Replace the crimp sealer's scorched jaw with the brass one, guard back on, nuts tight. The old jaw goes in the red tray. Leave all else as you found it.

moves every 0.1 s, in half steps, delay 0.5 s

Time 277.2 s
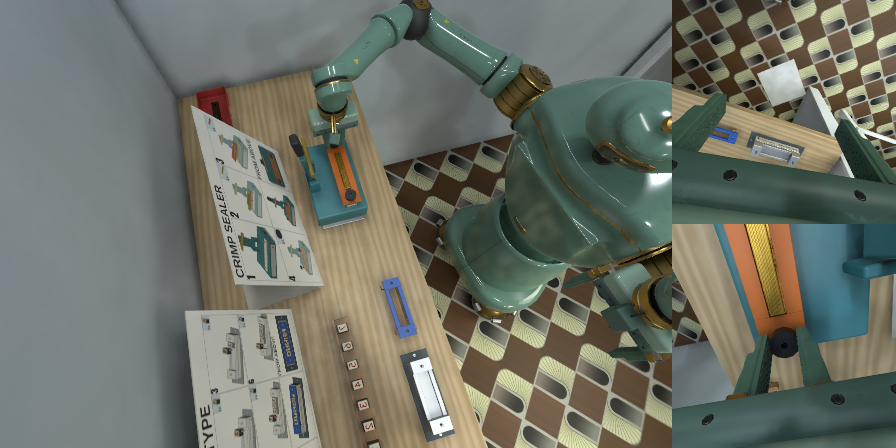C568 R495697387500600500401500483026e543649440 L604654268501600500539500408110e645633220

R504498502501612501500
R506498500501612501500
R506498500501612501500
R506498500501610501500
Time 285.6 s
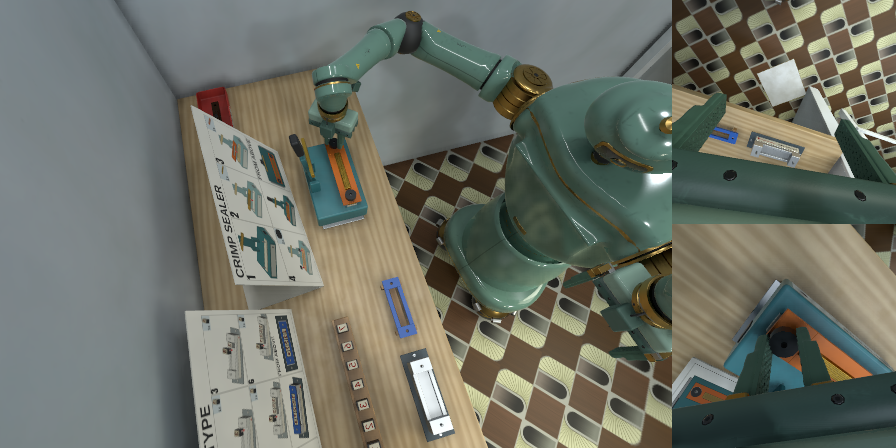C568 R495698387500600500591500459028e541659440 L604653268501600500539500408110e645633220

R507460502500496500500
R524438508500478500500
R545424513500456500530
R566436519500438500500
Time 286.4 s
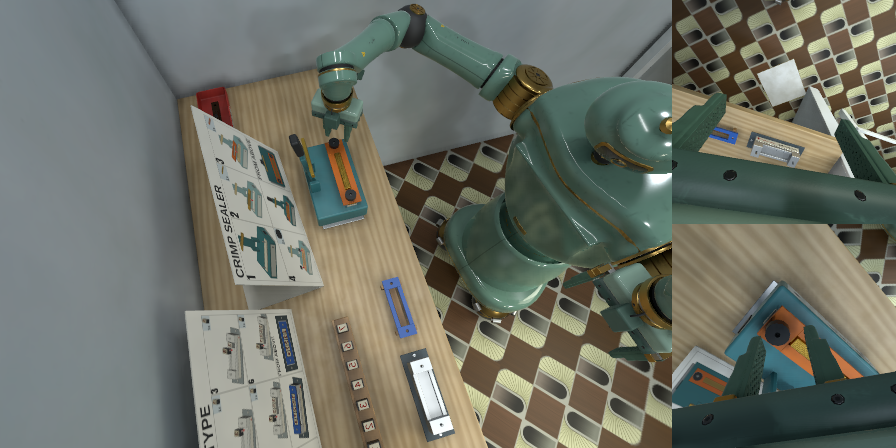C568 R501685389500600500597500474048e544652442 L604653268501600500539500408110e645633220

R507498502
hold
hold
hold
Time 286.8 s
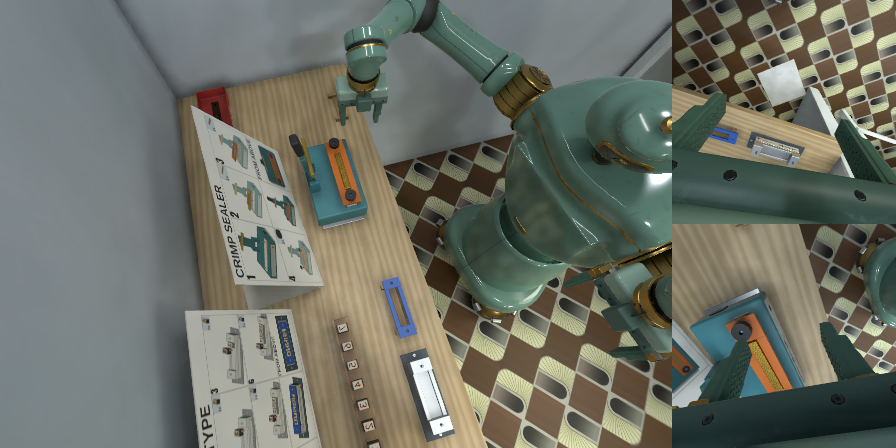C568 R512679392499600500599501513070e548650448 L604653268501600500539500408110e645633220

hold
hold
hold
hold
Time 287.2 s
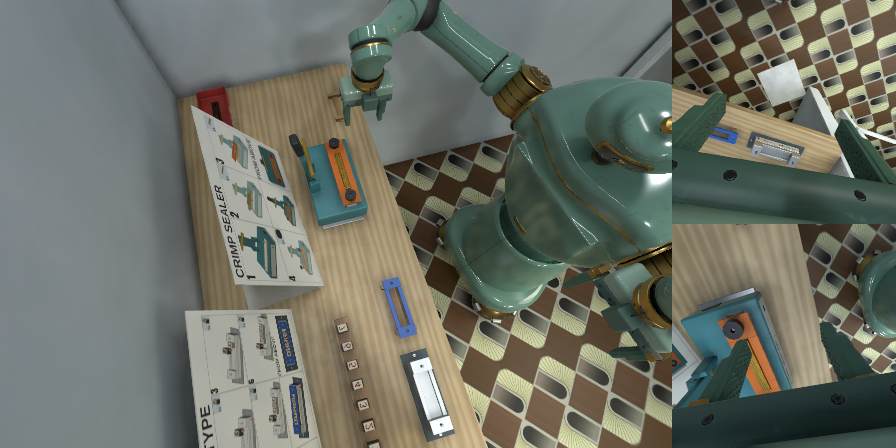C568 R514679392500600500598500518070e549650449 L604653268501600500539500408110e645633220

hold
hold
hold
hold
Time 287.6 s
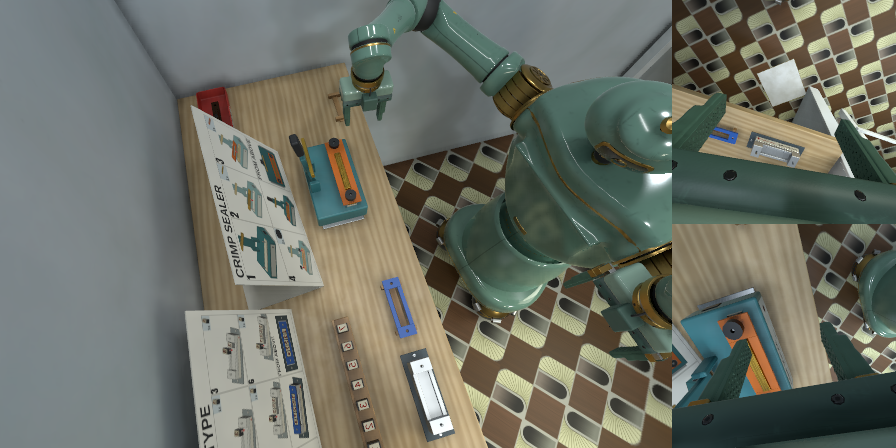C568 R514679392500600500598500518070e549650449 L604653268501600500539500408110e645633220

hold
hold
hold
hold
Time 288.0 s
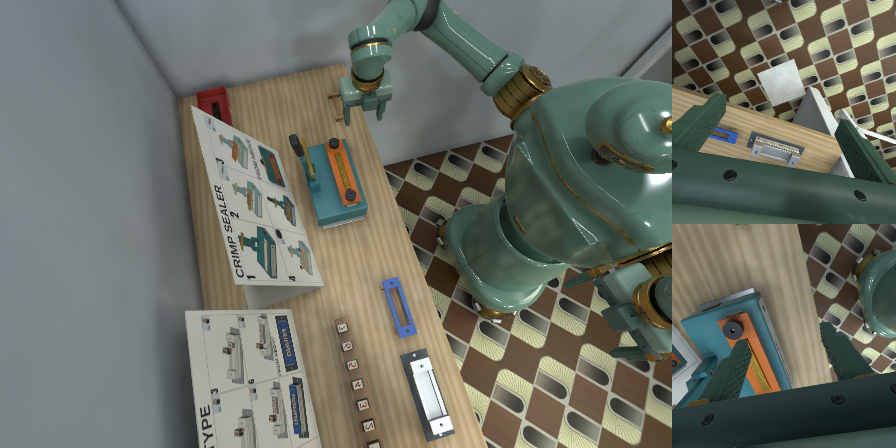C568 R514679392500600500598500518070e549650449 L604653268501600500539500408110e645633220

done
